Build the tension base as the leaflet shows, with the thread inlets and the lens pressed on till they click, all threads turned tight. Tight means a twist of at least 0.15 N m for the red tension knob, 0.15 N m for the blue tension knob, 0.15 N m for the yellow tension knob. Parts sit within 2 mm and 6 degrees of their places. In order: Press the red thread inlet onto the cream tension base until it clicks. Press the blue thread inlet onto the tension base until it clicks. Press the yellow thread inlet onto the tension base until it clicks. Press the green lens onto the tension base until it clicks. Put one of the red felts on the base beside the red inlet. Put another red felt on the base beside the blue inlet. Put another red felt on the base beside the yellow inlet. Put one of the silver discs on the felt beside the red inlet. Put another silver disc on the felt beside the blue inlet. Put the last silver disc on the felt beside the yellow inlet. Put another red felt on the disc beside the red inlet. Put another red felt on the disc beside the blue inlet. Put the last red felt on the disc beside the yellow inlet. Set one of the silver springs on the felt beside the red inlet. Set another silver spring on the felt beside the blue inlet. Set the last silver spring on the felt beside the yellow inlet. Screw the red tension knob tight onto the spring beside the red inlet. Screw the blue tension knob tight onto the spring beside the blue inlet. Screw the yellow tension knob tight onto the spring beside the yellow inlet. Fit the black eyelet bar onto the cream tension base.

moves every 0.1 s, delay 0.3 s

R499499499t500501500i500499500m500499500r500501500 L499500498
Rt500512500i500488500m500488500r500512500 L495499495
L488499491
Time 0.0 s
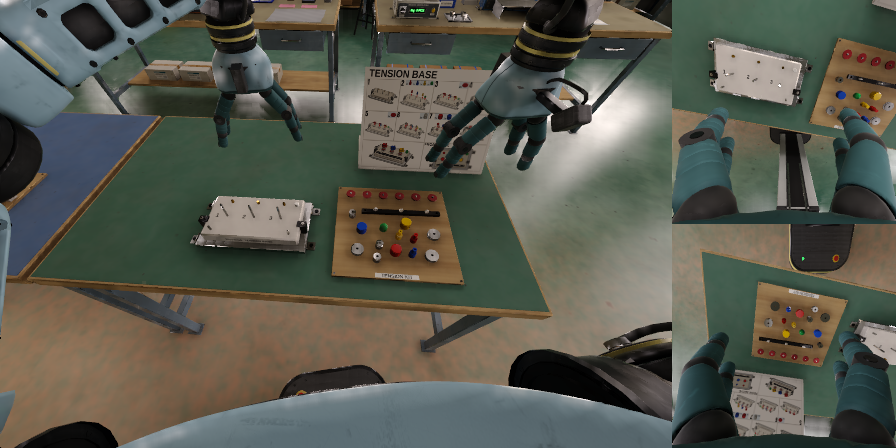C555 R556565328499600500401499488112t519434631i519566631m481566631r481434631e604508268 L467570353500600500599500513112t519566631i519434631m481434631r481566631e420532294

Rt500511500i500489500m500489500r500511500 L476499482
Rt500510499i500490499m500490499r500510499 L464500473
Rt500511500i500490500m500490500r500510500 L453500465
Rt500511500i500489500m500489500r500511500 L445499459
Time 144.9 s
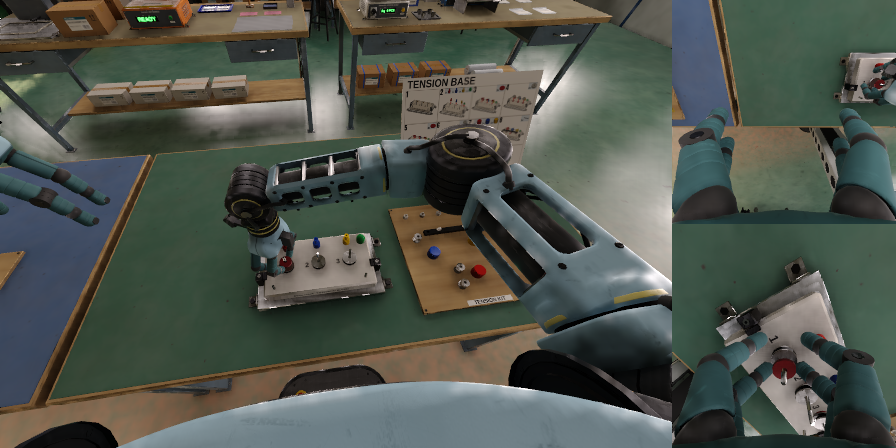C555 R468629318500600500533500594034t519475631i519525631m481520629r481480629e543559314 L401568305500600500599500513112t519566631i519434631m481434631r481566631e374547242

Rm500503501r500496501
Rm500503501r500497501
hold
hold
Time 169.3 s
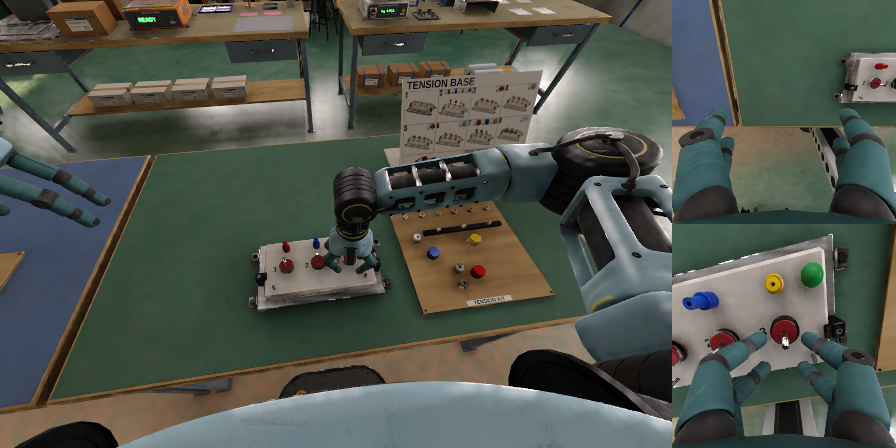C555 R508628316500600500600500494035t519475631i519526631m481524631r481476631e583558311 L401569305500600500599500513112t519566631i519434631m481434631r481566631e374547242

R548491520500515500500
R561510526500519500500
R565520527499520500500
R565525527500520499500
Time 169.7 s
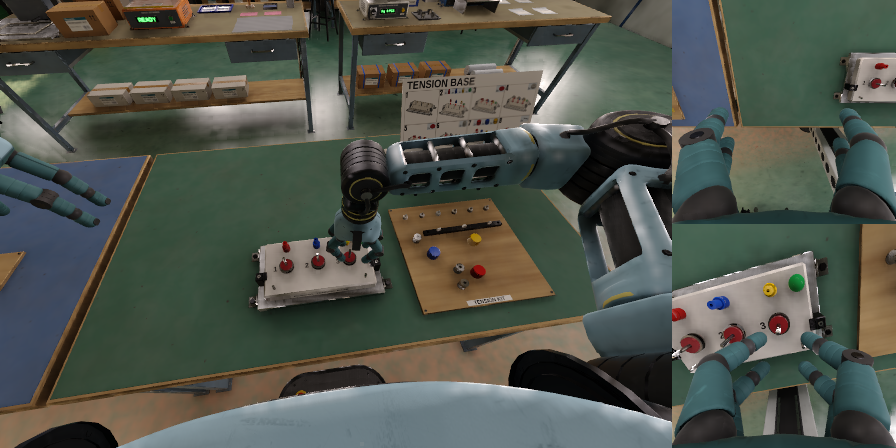C555 R512616318500600500599500489034t519475631i519525631m481524631r481476631e588552309 L401569305500600500599500513112t519566631i519434631m481434631r481566631e374547242

R563527527500519499500
R557528525500518499500
R550528521500515499500e517504482
R535525514501511499500e510503489
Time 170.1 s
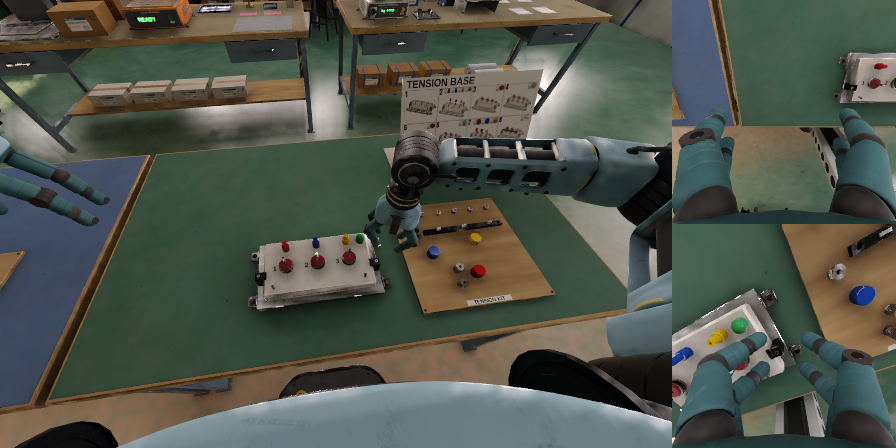C555 R533621328499600500594500466034t519475631i519525631m481524631r481476631e604554299 L401568305500600500599500513112t519566631i519434631m481434631r481566631e374547242

R522521508501507499500
R510513504
hold
hold
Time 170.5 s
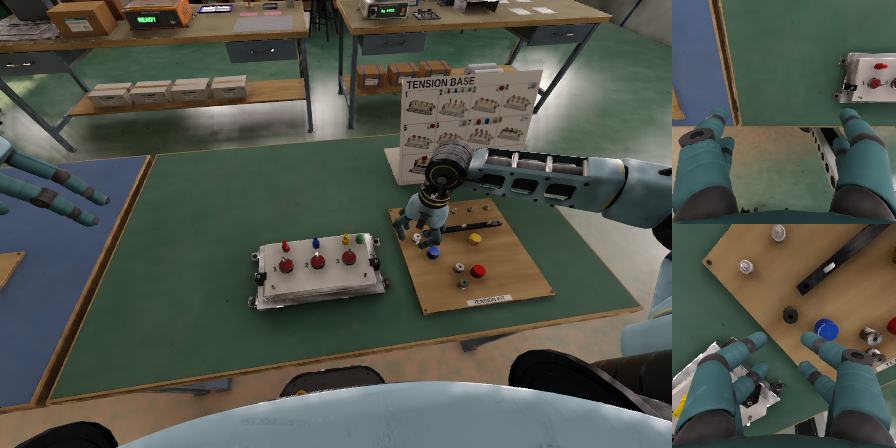C555 R551631336500600499586500449034t519475631i519525631m481524631r481476631e611557292 L401568305500600500599500513112t519566631i519434631m481434631r481566631e374547242

hold
hold
hold
hold
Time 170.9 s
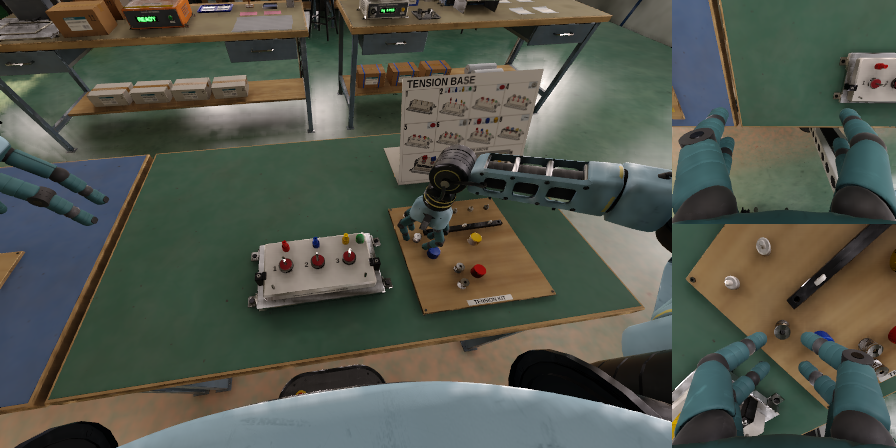C555 R554634337500600500584499446034t519475631i519525631m481524631r481476631e611557291 L401568305500600500599500513112t519566631i519434631m481434631r481566631e374547242

R499499499
hold
hold
R500500499
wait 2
R500506499t500503499i500497499m500498500r500502500
R500513499t500507498i500491498m500492498r500508498
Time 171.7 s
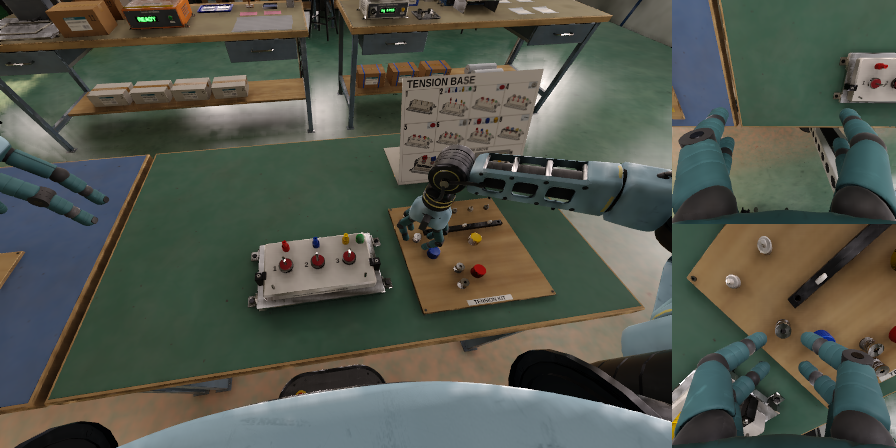C555 R553634337500600500585499447034t519475631i519525631m481524631r481476631e611557291 L401568305500600500599500513112t519566631i519434631m481434631r481566631e374547242

R500517499t500503500i500497500m500498500r500502500
R500516499t500505499i500492498m500492498r500508498
R500511500t500498501i500502501m500502501r500498501
R501505499
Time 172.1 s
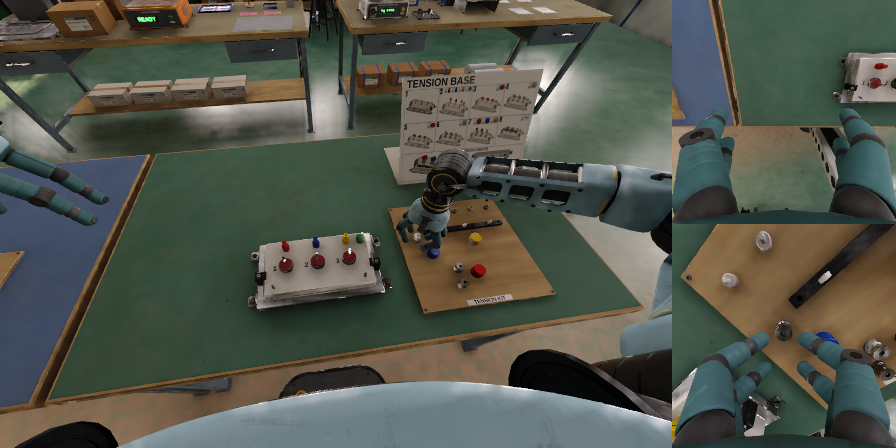C555 R553637337500600500585499447026t519479630i519521630m481521630r481479630e611558292 L401568305500600500599500513112t519566631i519434631m481434631r481566631e374547242

hold
Rt500499500
hold
Rt500505500i500496500m500496500r500504500
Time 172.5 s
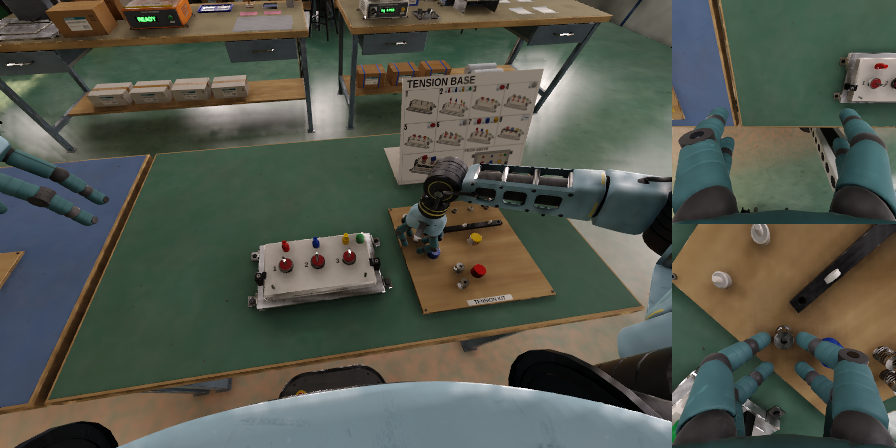C555 R553641337500600500584499447026t519478631i519521631m481521630r481479630e610559293 L401568305500600500599500513112t519566631i519434631m481434631r481566631e374547242

hold
Rt500505500i500495500r500504500
Rt500504500i500495500m500496500r500504500
Rt500501500i500499500m500499500r500501500
Rt500504498i500494498m500495498r500505498
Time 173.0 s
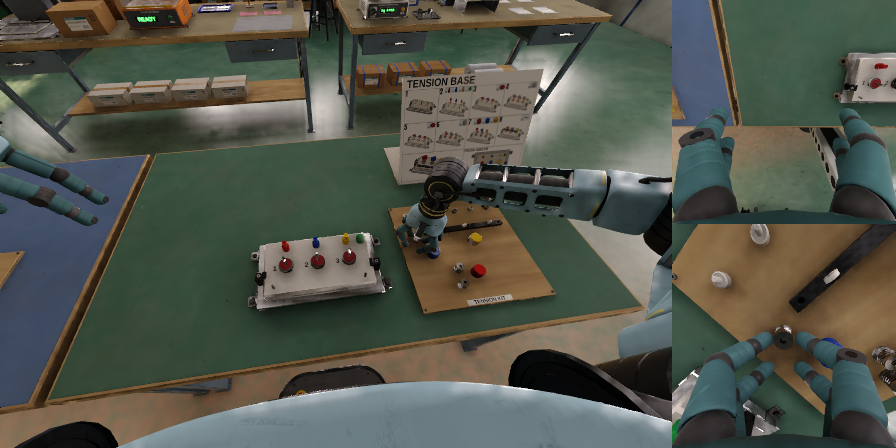C555 R553641337500600500585499447020t519482631i519519631m481519631r481481631e610559292 L401568305500600500599500513112t519566631i519434631m481434631r481566631e374547242

R500498499t500506497i500491496m500492497r500509497
R500490499r500508497
R498480499i500491497m500494498
R488467496500497500500t500505499
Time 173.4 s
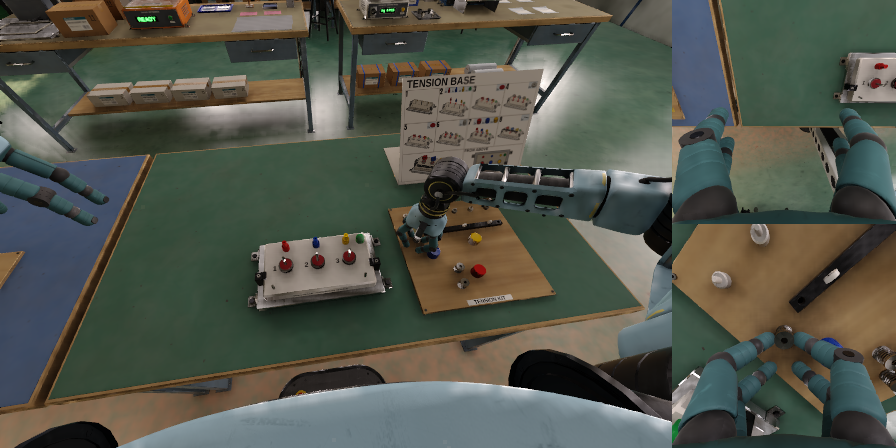C555 R553640337500600500585499447016t519484631i519516631m481515630r481485630e610559292 L401568305500600500599500513112t519566631i519434631m481434631r481566631e374547242

R475459491500494500500
R456460485500489500500
R441466480500485500500
R432473478499483500500e461490534
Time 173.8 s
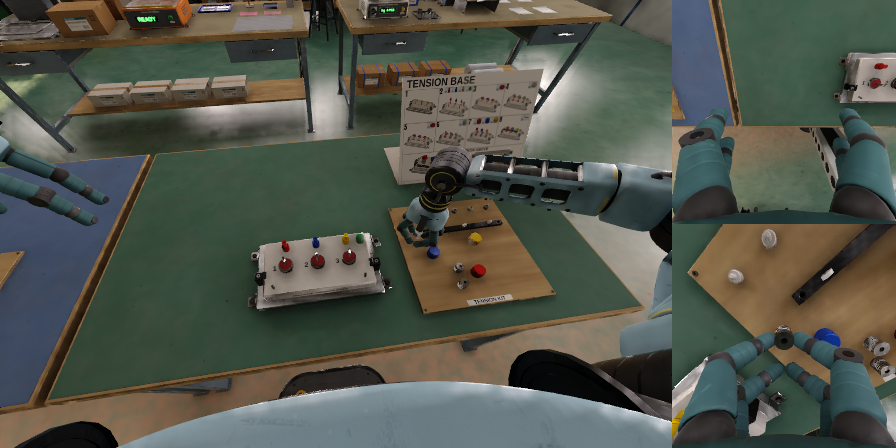C555 R551633336500600500586500448015t519485630i519516630m481509628r481491628e611558292 L401568305500600500599500513112t519566631i519434631m481434631r481566631e374547242

R428478477499482501500e454491535
R428481476499482501500e446491534
R427482475500482501500
R427481475500482501500
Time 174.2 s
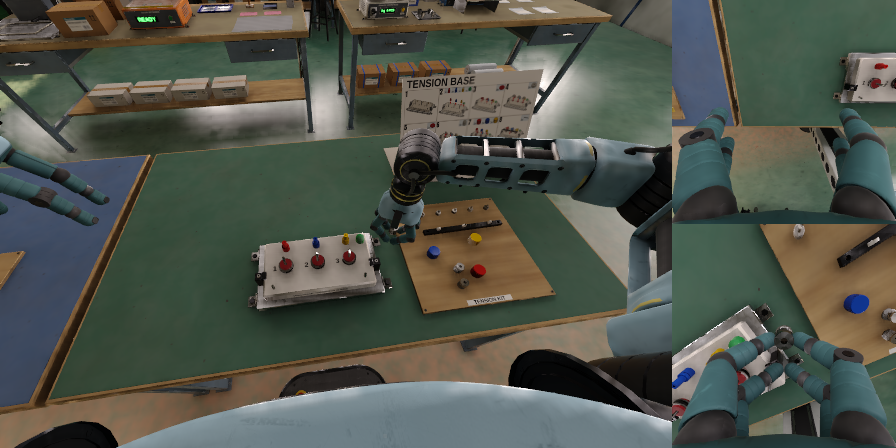C555 R530621330501600500593499464015t519485631i519516630m481508628r481492628e603555300 L401568305500600500599500513112t519566631i519434631m481434631r481566631e374548242

R427481476500482501500
R427483476500481501500
R427487476500481501500
R432497477500483501500
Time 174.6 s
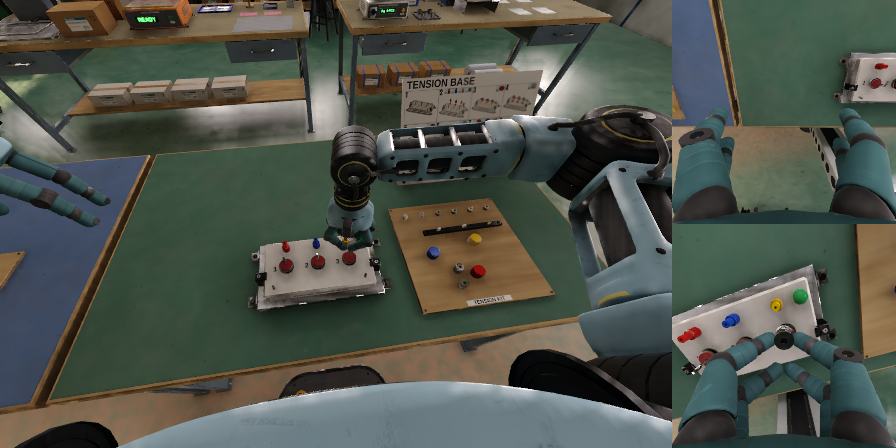C555 R504615322501600500599499485015t519485631i519516630m481508628r481492628e583552312 L401569305500600500599500513112t519566631i519434631m481434631r481566631e374547242

R442507480500486501500
R463516487500491502500
R482520493500495502500
R496515498
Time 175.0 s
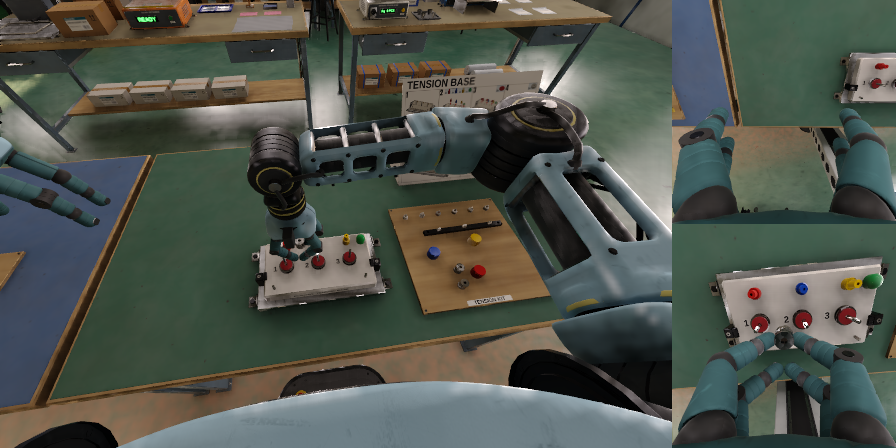C555 R480612314502600500600498508015t519485631i519515630m481508628r481492628e558551316 L401569305500600500599500513112t519566631i519434631m481434631r481566631e374547242

hold
R501502500
hold
hold
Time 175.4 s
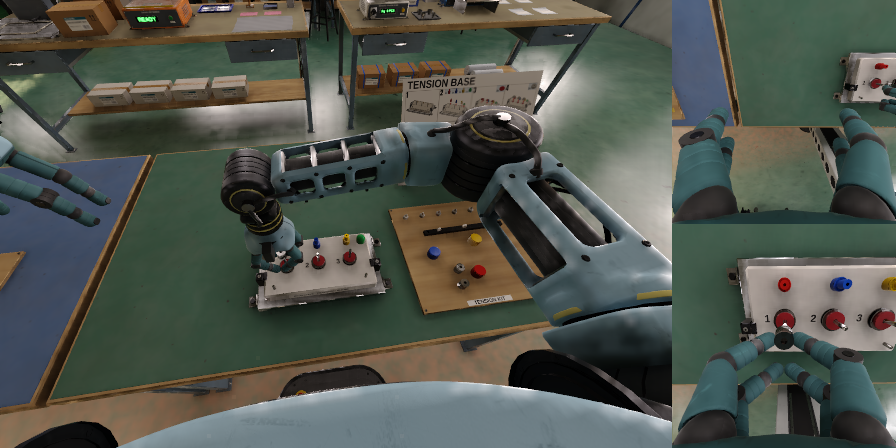C555 R472617311500600499599500514015t519485631i519515630m481508628r481492628e549554315 L401569305500600500599500512112t519566631i519434631m481434631r481566631e374547242

hold
hold
hold
hold
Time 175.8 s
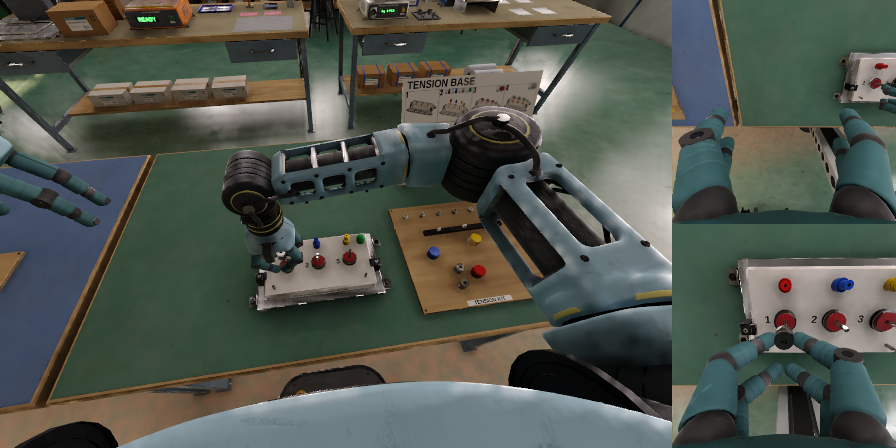C555 R472618312500600500599500514015t519485631i519515630m481508628r481492628e549554315 L401569305500600500599500513112t519566631i519434631m481434631r481566631e374547242

R502500499
hold
R502499500
R502499500
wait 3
R501502498
R501505498
R501507498
R501509499
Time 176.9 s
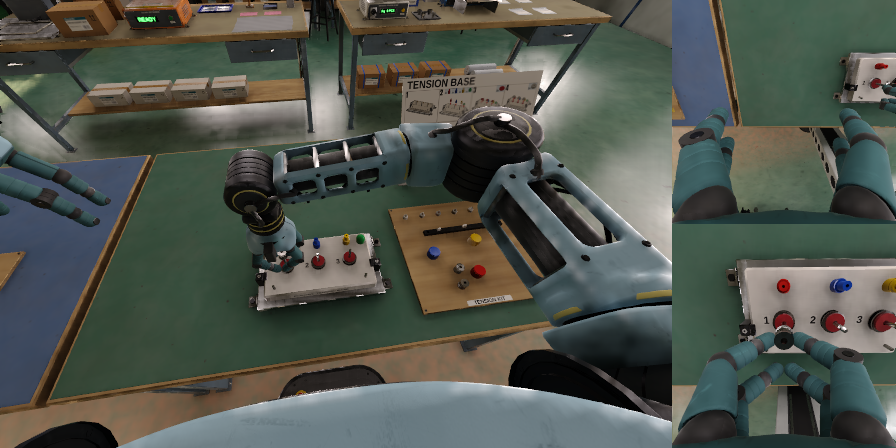C555 R473618312500600500599500514015t519485631i519515630m481508628r481492628e549554315 L401569305500600500599500513112t519566631i519434631m481434631r481566631e374547242

R502512499
R502516499
R502518499
R501517499
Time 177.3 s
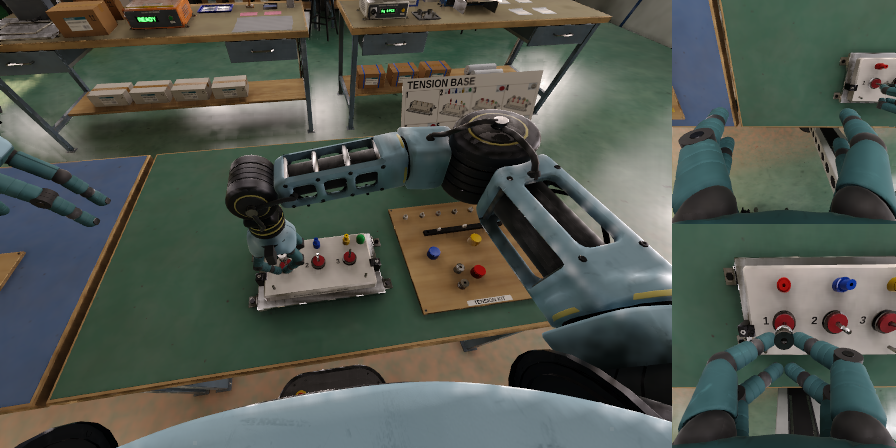C555 R473620311500600500599500514015t519485631i519515630m481508628r481492628e549555315 L401569305500600500599500513112t519566631i519434631m481434631r481566631e374547242

R501512499
hold
hold
hold
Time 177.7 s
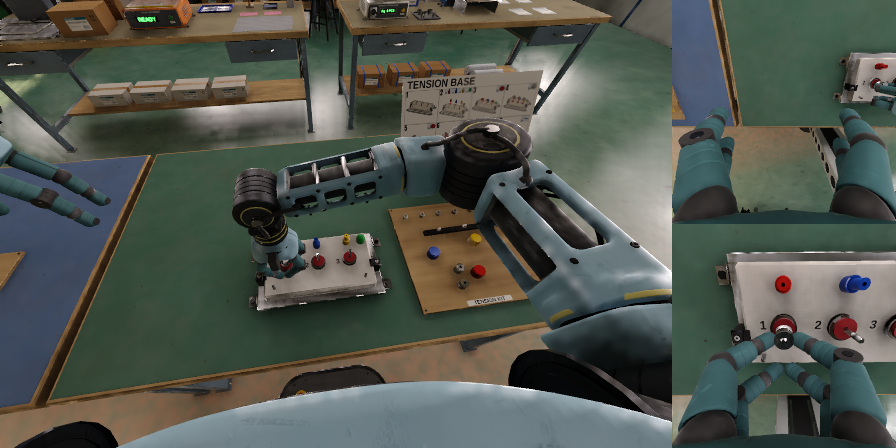C555 R473626311500600499599500514014t519485631i519515630m481508628r481492628e549558315 L401569305500600500599500513112t519566631i519434631m481434631r481566631e374547242

R501497499t500504498i500494498
R501496499t500501499i500498499
R501496499t500499500i500501500m500501500r500499500
Rt500497500i500503500m500503500r500497500
Rt500495500i500505500m500505500r500495500
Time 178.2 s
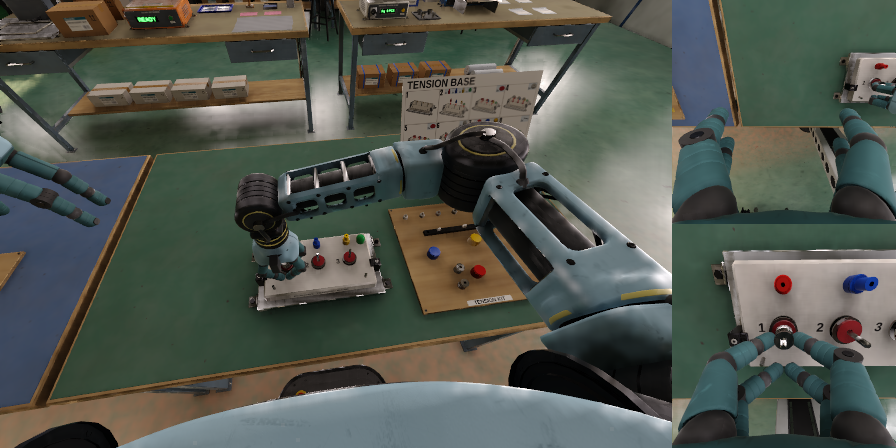C555 R473627311500600500599500514015t519485631i519515630m481508628r481492628e549559315 L401569305500600500599500513112t519566631i519434631m481434631r481566631e374547242

Rt500496500i500504500
Rm500507502r500493502
Rm500507503r500493503
Rt500499501m500507503r500493503
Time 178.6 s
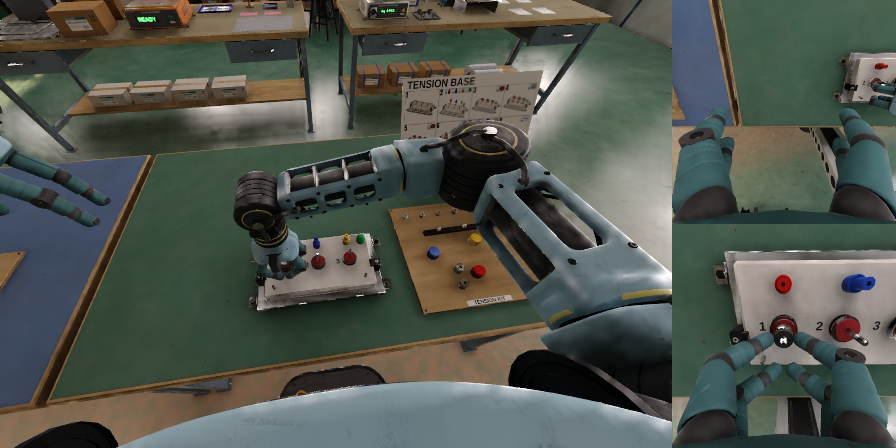C555 R473627311500600500599500514020t519482630i519518630m481510628r481489628e549558315 L401569305500600500599500513112t519566631i519434631m481434631r481566631e374547242

Ri500501501m500506502r500494502
hold
hold
R501490499
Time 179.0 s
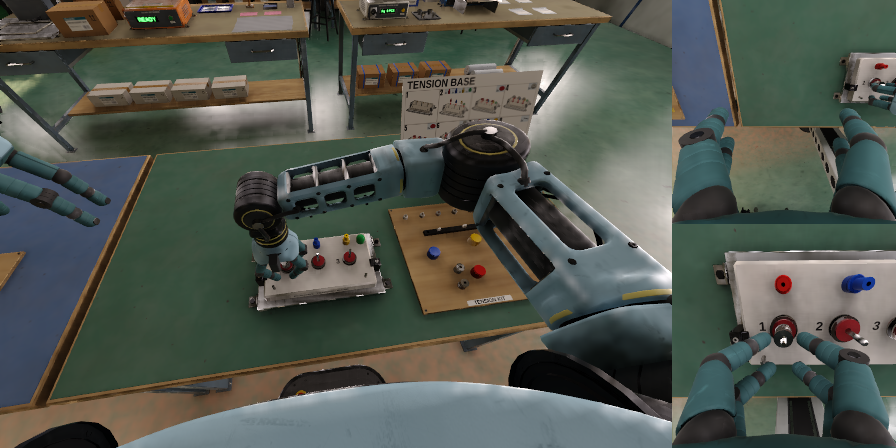C555 R473627311500600500599500514026t519479631i519521631m481518630r481482630e549558315 L401569305500600500599500513112t519566631i519434631m481434631r481566631e374547242

R501479499
R502462500
R507452499m500501500
R529459497
